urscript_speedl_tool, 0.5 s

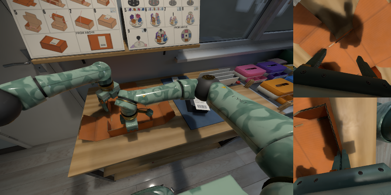R -73 471 242, -1 100 1, 25 2 -97, 3. L -194 431 370, -1 100 0, 57 1 82, 92. Base. Head -14 46. Camera 528, 0 72 70, 100 0 0

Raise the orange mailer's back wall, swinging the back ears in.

speedl(in_tool([0.000, 0.000, 0.000, 0.00, 0.00, 0.00]), a=5) # right
rq_move(255) # right
speedl(in_tool([0.074, 0.003, 0.007, 0.01, -0.01, -1.26]), a=5) # left
rq_move(48) # left
set_base([0.000, 0.000, 0.000])
set_head([0.00, 0.00])
